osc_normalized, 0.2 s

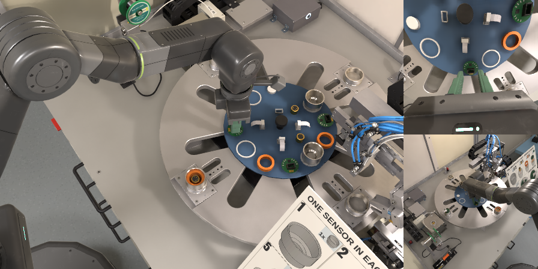R 718 99 51, 0 0 -100, -27 -96 0, 32. Base. Camera 479 -371 877, 16 48 -86, 93 -36 -3

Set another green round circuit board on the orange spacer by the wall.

[0.004, 0.003, -0.066, 0.000, 0.000, 0.000, 0.41, 0.000, 0.000, 0.000]
